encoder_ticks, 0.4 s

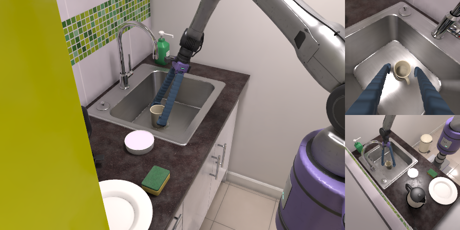R joints 34 62 89 46 31 -114, 798 -328 798, 30 25 -92, 65 -76 0, 122. Torso joints 282. Camera 203 732 1717, 35 -71 -61, -90 -44 0
2431,2750,3057,2573,2402,748,122,282

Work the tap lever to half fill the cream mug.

2432,2743,3065,2574,2399,745,128,283
